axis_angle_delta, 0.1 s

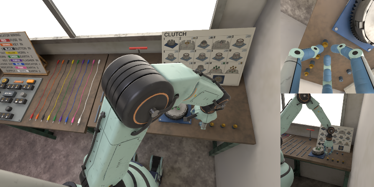R 278 -337 70, 0 0 -100, 100 1 0, 19, tips 0 -18 146, 15 9 147, -15 9 147. Base. Camera 21 -212 810, 45 23 -87, 15 -97 -18

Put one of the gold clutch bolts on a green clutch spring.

position: -0.4 -0.7 -1.0; rotation: -0.92 0.26 -0.30 0.6; gripper: 2.0; thumb: 0.0 0.0 0.0; index: 0.0 0.0 0.0; middle: 0.0 0.0 0.0
base: 0.0 0.0 0.0
